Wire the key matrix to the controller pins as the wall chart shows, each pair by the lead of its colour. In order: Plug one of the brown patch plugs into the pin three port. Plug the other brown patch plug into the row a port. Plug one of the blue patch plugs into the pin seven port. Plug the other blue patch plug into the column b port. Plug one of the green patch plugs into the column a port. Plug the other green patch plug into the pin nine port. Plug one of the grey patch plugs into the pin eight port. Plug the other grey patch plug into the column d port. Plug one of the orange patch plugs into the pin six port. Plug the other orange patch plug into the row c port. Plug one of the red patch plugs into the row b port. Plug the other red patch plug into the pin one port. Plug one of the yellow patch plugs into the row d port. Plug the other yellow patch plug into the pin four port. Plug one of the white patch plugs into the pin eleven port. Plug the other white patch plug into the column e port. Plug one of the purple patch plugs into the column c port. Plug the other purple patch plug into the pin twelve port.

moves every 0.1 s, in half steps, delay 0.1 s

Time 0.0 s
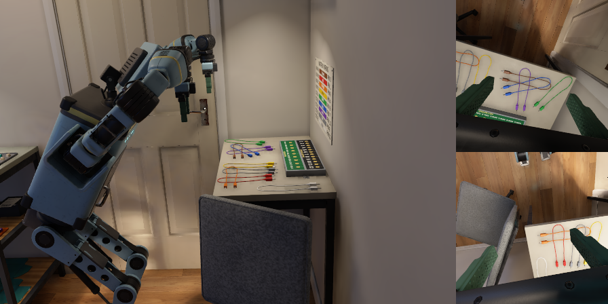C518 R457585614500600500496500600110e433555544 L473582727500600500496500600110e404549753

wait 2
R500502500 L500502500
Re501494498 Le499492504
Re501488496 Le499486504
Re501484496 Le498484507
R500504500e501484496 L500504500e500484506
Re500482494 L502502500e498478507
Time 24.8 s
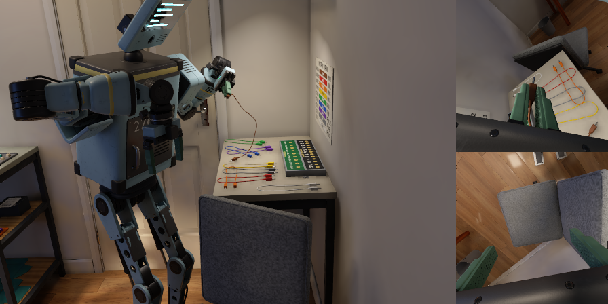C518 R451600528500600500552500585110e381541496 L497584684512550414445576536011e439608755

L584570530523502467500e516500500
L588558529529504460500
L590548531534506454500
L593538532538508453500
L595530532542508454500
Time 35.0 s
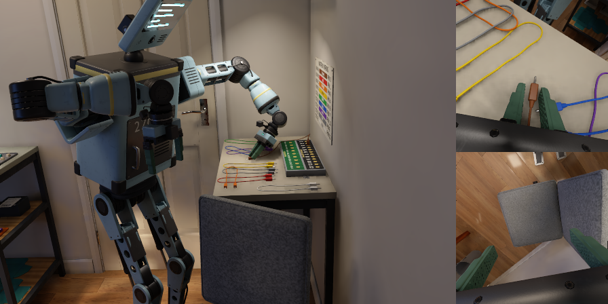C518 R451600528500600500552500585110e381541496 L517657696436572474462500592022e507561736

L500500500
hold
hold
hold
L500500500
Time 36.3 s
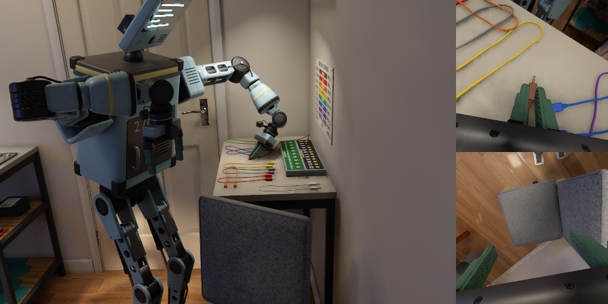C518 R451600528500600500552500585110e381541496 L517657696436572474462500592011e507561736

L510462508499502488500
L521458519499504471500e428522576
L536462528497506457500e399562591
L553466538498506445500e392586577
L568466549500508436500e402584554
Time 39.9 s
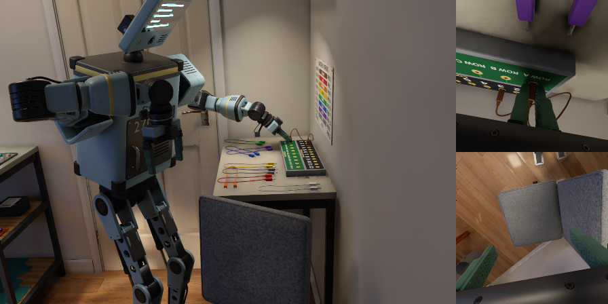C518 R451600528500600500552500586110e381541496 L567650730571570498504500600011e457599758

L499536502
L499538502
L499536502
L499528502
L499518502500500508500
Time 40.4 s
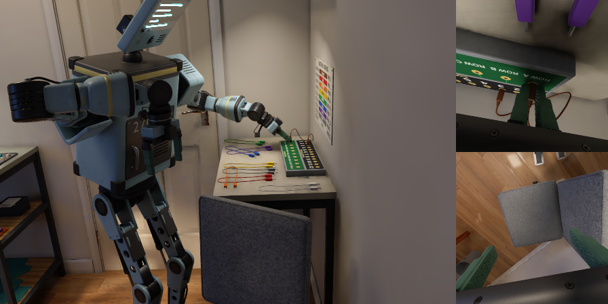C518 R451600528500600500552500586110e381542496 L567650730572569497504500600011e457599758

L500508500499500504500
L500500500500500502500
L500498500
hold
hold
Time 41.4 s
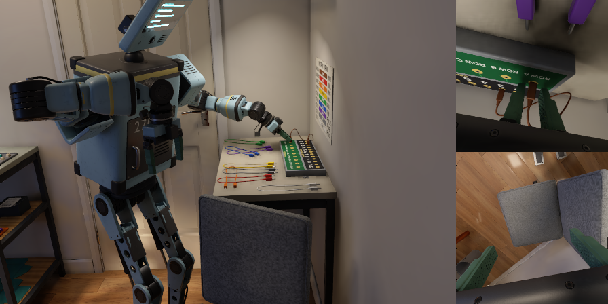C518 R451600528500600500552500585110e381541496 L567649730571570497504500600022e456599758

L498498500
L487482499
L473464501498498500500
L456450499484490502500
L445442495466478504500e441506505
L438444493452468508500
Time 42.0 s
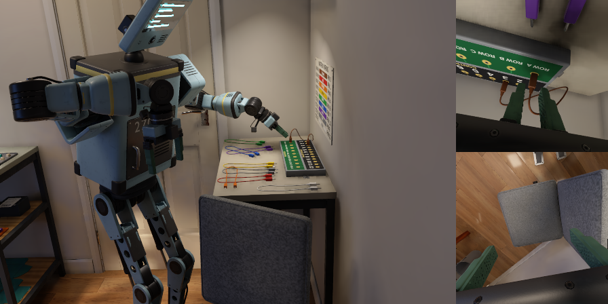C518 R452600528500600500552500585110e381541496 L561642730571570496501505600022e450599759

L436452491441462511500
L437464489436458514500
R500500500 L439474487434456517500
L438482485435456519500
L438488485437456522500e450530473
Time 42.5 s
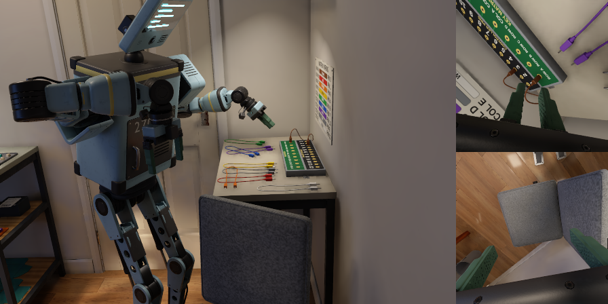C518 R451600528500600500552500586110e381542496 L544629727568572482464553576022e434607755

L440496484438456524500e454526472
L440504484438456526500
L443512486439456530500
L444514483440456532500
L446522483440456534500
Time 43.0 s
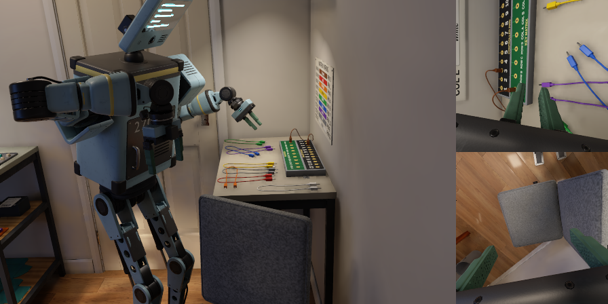C518 R451600528500600500552500586110e381541496 L527629722562571467428568513022e421615746

L448528482441456536500
L454534481443458537500
L460542479446460538500
L470548479452462539500
L480550478459468535500
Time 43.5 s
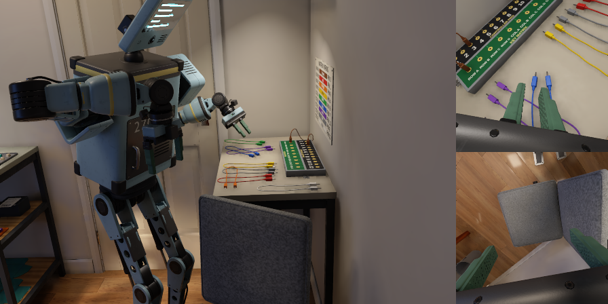C518 R451600528500600500552500585110e381541496 L513637717555569452419531451022e410621735

L493546479471478526500
L502540483482486517500
L503522489
hold
L500500500
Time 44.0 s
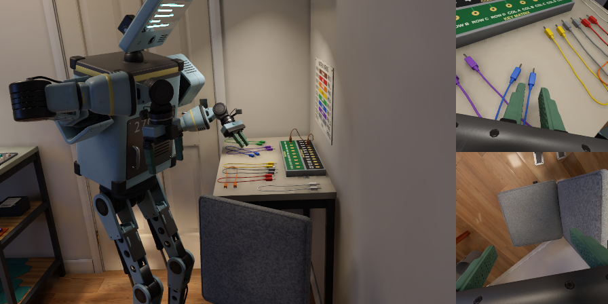C518 R451600528500600500552500585110e381541496 L511648712551567446427500432022e409625730

L500500500500500500500
L502502500
L512508489
L521516476
L524524471
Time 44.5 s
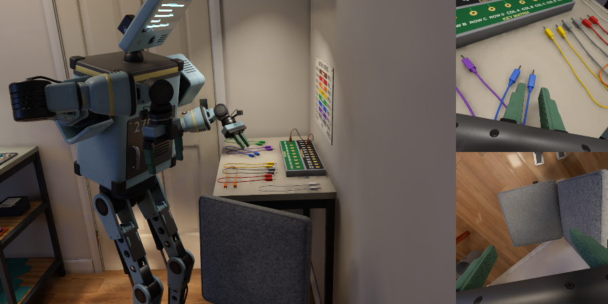C518 R451600528500600500552500585110e381541496 L513649710551567446427500432022e410626730

L522528474
L516530483
L510528489
L503522495
L500514500
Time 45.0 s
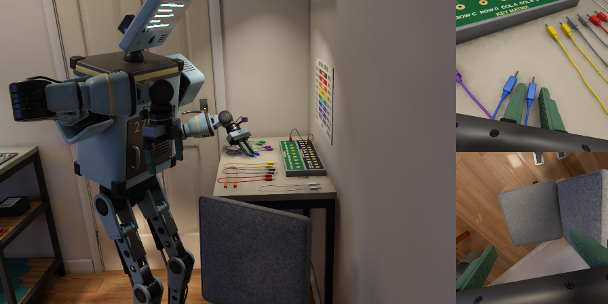C518 R451600528500600500552500586110e381541496 L518657705550567446427500432022e414630727

L500508500
L500508500
L500508500500502502478
hold
L503508503502500500500
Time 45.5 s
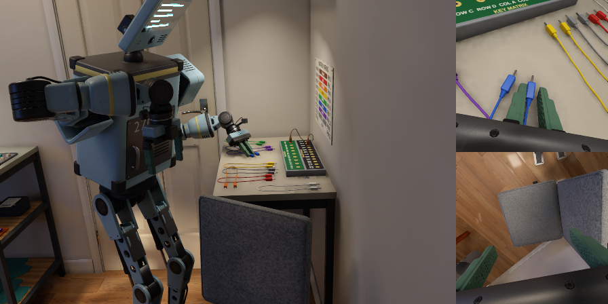C518 R451600528500600500552500586110e381541496 L517657704550567445426499433012e414630726

hold
hold
hold
L503488503
L501466504504500499500
L498436499505512495500
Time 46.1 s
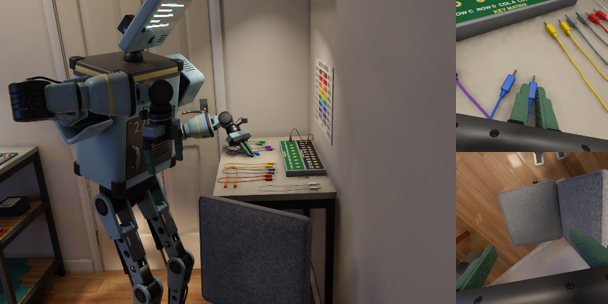C518 R451600528500600500552500585110e381541496 L517657705550567445426500432011e414630727

L493416498505526488500
L489404497508536482500
L487400497511544477500
L483402498512550472500
L483404496509552471500
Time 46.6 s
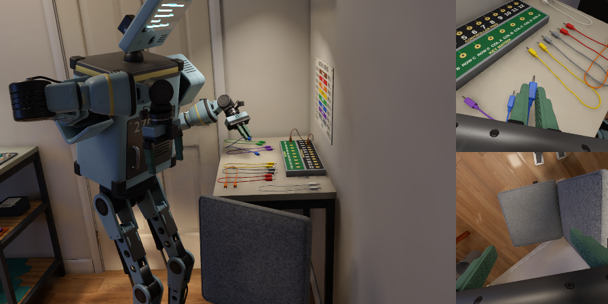C518 R451600528500600500552500586110e381541496 L515634704544565438413515454011e419622738

L481406497507552469500
L481408497506552467500e544484526
L481410497503552464500
L481408497503550462500
L478406495501548463500
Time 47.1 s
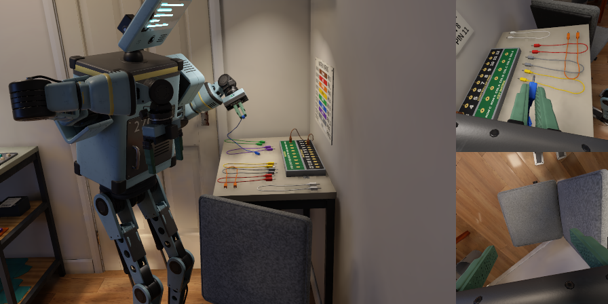C518 R451599528500600500552500585110e381541496 L510607704529559424411546502011e430616747

L478404495499546465500
L481400497497542466500
L481396497497536470500
L483392496497524480500
L486388495497512488500
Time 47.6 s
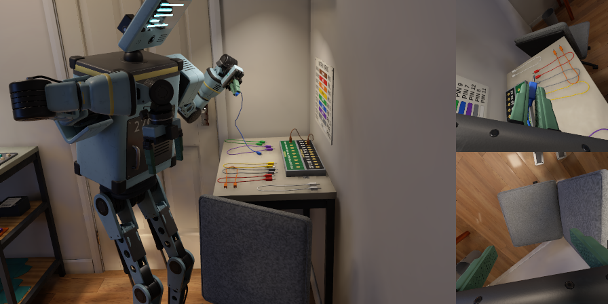C518 R451600528500600500552500586110e381541496 L504580703514552416439572534011e446609754

L489386497
L491388498
L496396499
L500408498
L501428498498500500500
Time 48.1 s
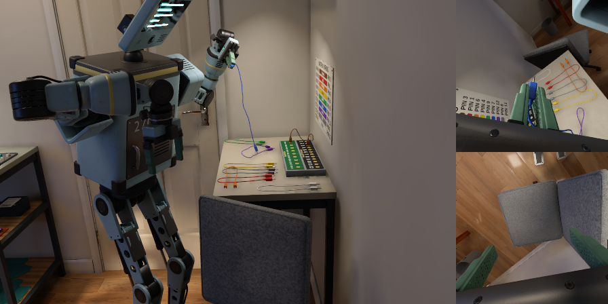C518 R451600528500600500552500586110e381541496 L502549703512550415445575536011e463591760

L501450498
L500474500500500500500
hold
hold
hold
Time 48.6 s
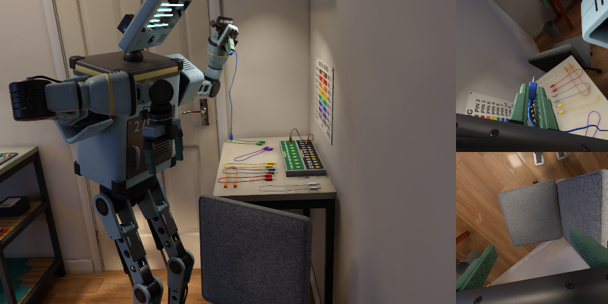C518 R451600528500600500552500586110e381541496 L502538702512550414445575536011e470582760

hold
hold
hold
hold
hold
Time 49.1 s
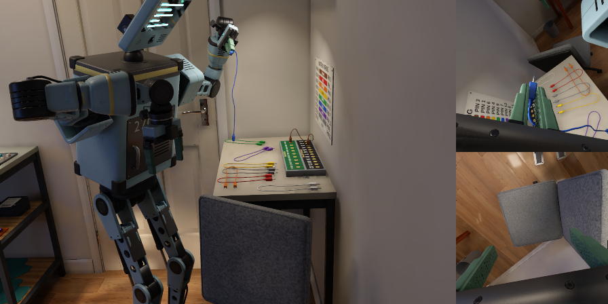C518 R451600528500600500552500586110e381541496 L502538702512550414445575536011e470582760

hold
hold
hold
hold
hold
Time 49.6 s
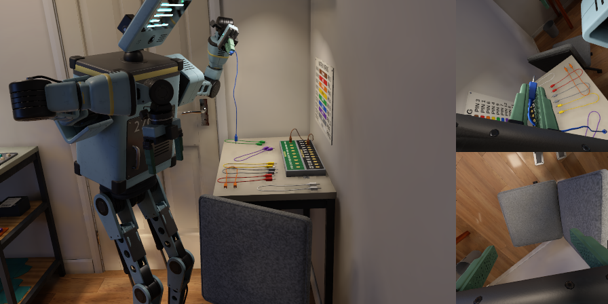C518 R451600528500600500552500585110e381541496 L502538702512550414445575536011e470582760

hold
hold
hold
hold
hold
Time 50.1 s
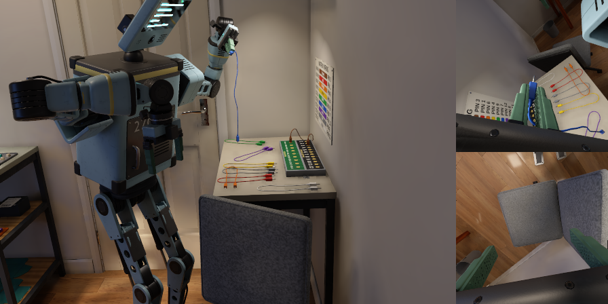C518 R451600528500600500552500585110e381541496 L502538702512550414445575536011e470582760

hold
hold
hold
hold
hold
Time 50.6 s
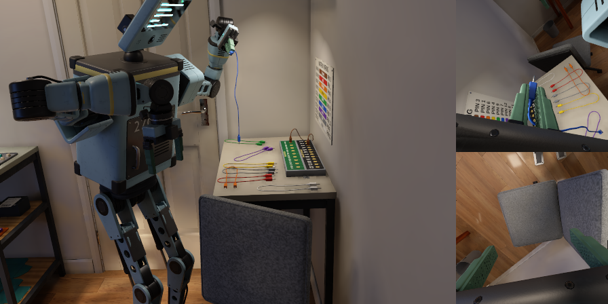C518 R451600528500600500552500585110e381541496 L502538702512550414445575536011e470582760

hold
hold
hold
hold
hold
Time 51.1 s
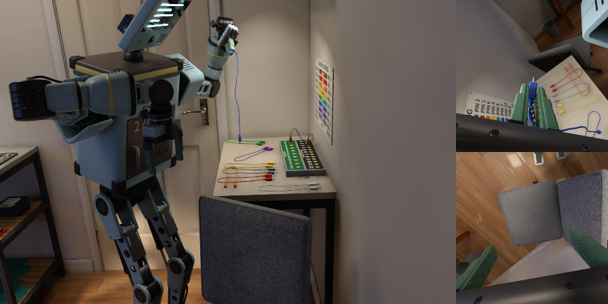C518 R451600528500600500552500586110e381541496 L502538702512550414445575536011e470582760

hold
hold
hold
hold
hold
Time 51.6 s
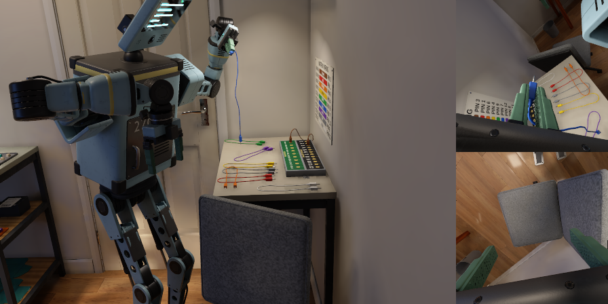C518 R451600528500600500552500586110e381541496 L502538702512550414445575536011e470582760

hold
hold
hold
hold
hold
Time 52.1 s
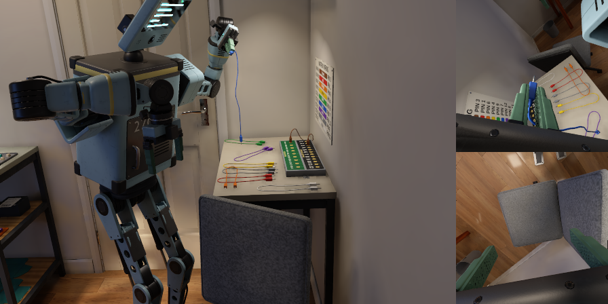C518 R451600528500600500552500586110e381541496 L502538702512550414445575536011e470582760

hold
L502500510
L504500517
L505500521
L505500521
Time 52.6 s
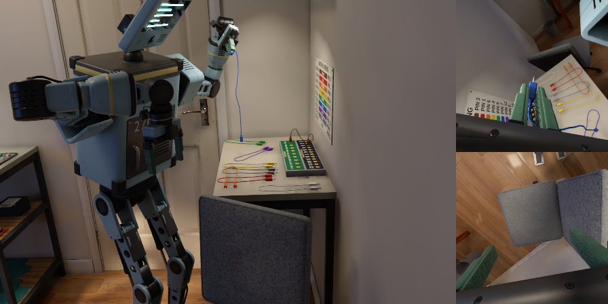C518 R451600528500600500552500586110e381541496 L502538705512550414445575536011e470582760

L503500522
L505500521
L505504519
L505508519
L505516521
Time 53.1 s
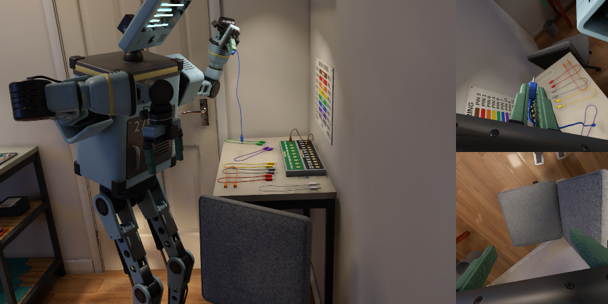C518 R451600528500600500552500586110e381541496 L503538711512550414445575536011e470582760

L505522521
L505530521
L503538522
L502548516e466528503
L502556508e450530505
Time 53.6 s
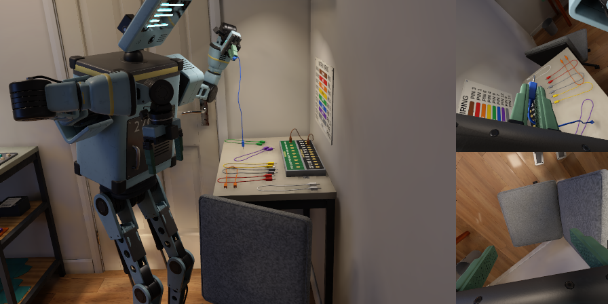C518 R452600528500600500552500586110e381541496 L505547716512550414445575536011e466588760

L501556504e444522506
L500552502e446516505
L504570499e448526499
L508584498e437532495
L517598494e444530491
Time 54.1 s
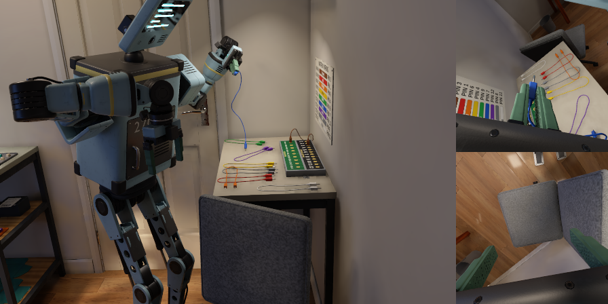C518 R451600528500600500552500585110e381542496 L505564717512550414445575536011e452595761

L530608488502500500500
L547604482506498492500
L560594475513498484500
L569582470522498474500
L575570469532498463500
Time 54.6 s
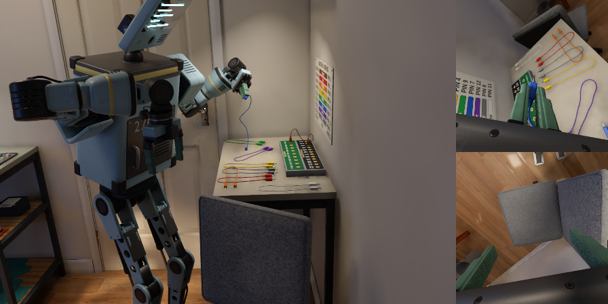C518 R452600528500600500552500585110e381541496 L517592712516554418451577541011e444604757

L580558467539498457500
L584548464542498454500
L586538464546500455500
L586532464549502459500
L588526463552504462500
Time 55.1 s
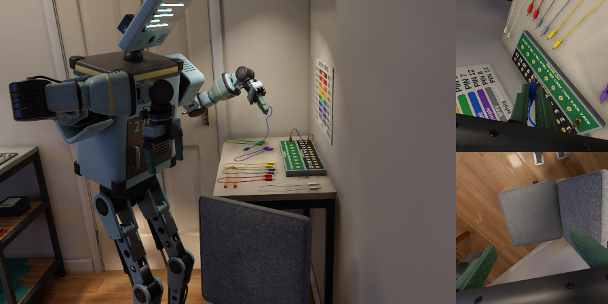C518 R451600528500600500552500586110e381541496 L539607703541571443480568571011e451604756

L591524460553506466500
L593524460554506468500
L593524460553504472500e600402497
L587524461548504478500
L579528463543504483500
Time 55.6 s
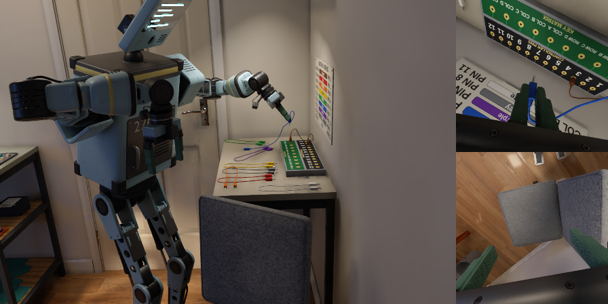C518 R451600528500600500552500585110e381541496 L564615692559578478500528596011e474586758

L574538467536504487500
L573556469529502491500
L563570472519500493500
L544580477
L525580485502500500500
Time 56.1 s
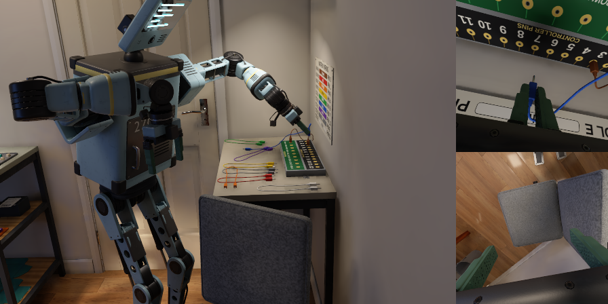C518 R452600528500600500552500585110e381541496 L582630685566575498504500600011e502554742

L511564493
L503542495
L500520498
hold
hold
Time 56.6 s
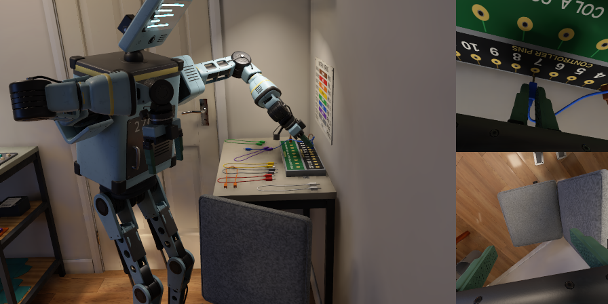C518 R451600528500600500552500586110e381541496 L584643684566575498504499600011e510554732

hold
L502504500
L502508500
L500510500
L500510500
L500510500
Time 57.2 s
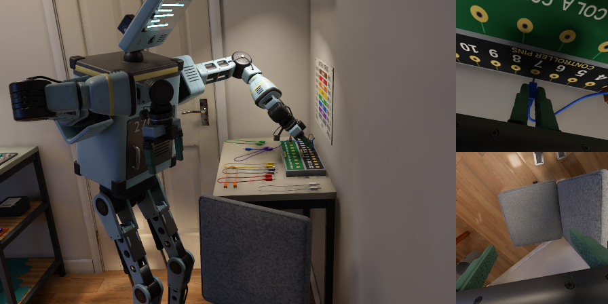C518 R451600528500600500552500585110e381541496 L585644684566575498504500600011e510555731

L500510500
L500512500
L500514500
Le504498493
hold
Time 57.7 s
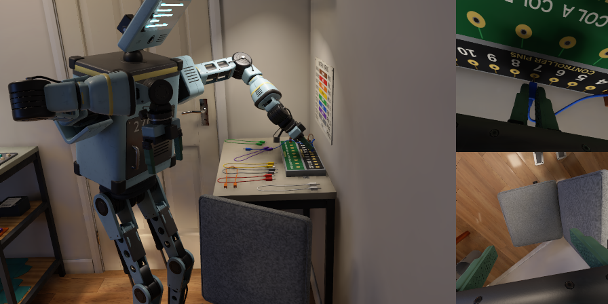C518 R451600528500600500552500586110e381541496 L584646684567575498503499600011e511556730

hold
hold
hold
L502510500
L500518502499502502500
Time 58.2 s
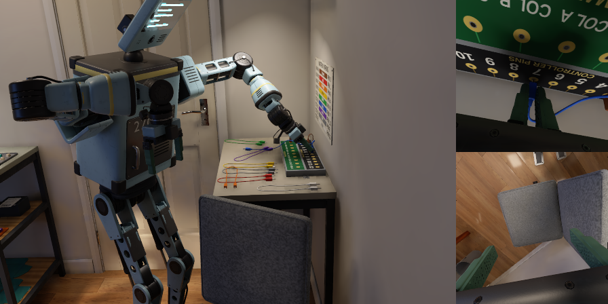C518 R451600528500600500552500586110e381541496 L584647684566575498503499600011e512555730

L500524502
L500532502500500506500e514502480
L500538502e517496471
L500536502500500508500e514498476
L501538504e513502478
